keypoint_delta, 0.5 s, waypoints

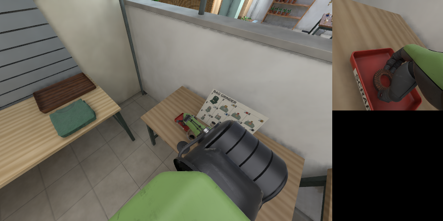R 168 875 526, 0 100 1, 15 -1 99, 48, tips 15 14 124, 24 77 125, 6 78 125, -10 43 55. Base. Head -40 53. Camera 893, 0 80 60, 100 0 0

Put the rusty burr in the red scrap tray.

R503501500498500494502500506t500496500i500504500m500504500r500500500 B500500500 E501500
